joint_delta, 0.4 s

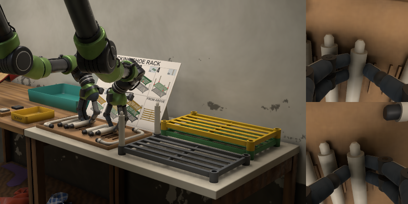R joints -26 31 50 41 -71 106, 560 90 32, -11 0 -99, 2 -100 0, 14, tips 0 -15 143, 12 16 146, -12 16 146. L joints 10 18 69 38 -96 83, 560 243 31, -5 1 -100, 3 -100 -1, 14, tips 0 15 143, 12 -15 145, -12 -16 146. Torso joints 671. Base. Camera -673 -1201 541, 73 65 -22, 66 -75 1

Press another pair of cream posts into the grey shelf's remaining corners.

R482412768437441572486t500529483i500474488m500474488 L511435722530446534486t500470483i500526487m500526487 B500500500
